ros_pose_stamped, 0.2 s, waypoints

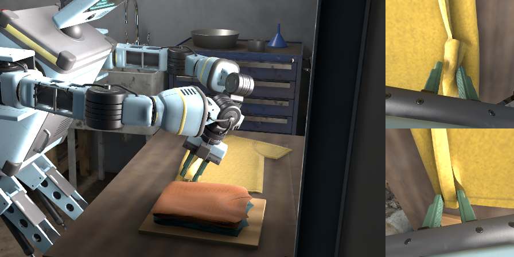R 568 -185 29, -43 -5 -90, 90 8 -43, 28. L 575 103 30, -37 -3 -93, -86 38 34, 28. Base. Camera 863 -1347 575, -23 92 -32, 97 24 1
right_pose: {position: {x: 0.5683, y: -0.1853, z: 0.0295}, orientation: {x: -0.659, y: -0.719, z: 0.165, w: 0.146}}
right_gripper: {position: 0.0275}
left_pose: {position: {x: 0.5749, y: 0.1027, z: 0.0304}, orientation: {x: 0.551, y: -0.812, z: -0.095, w: 0.166}}
left_gripper: {position: 0.0276}
base: {forward: 0.0000, left: 0.0000, turn_left: 0.000}

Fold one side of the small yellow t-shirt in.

right_pose: {position: {x: 0.5819, y: -0.1839, z: 0.0294}, orientation: {x: -0.667, y: -0.728, z: 0.120, w: 0.103}}
left_pose: {position: {x: 0.5926, y: 0.1008, z: 0.0301}, orientation: {x: 0.557, y: -0.820, z: -0.066, w: 0.112}}
